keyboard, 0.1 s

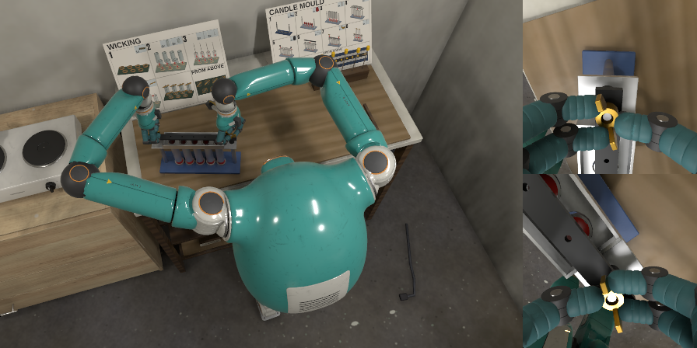R -121 1144 752, -1 100 0, 57 0 82, 4, tips 0 -13 129, 12 6 130, -12 12 130. L -368 1139 760, 0 100 0, 4 0 100, 5, tips 0 12 128, 12 -13 131, -12 -7 129. Base. Camera 2193, -2 88 47, 100 2 0

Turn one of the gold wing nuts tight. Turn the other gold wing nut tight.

R> a1 e12 x4 middle 0 -1 0 L> e12 x5 thumb 0 -1 0 index 0 1 0
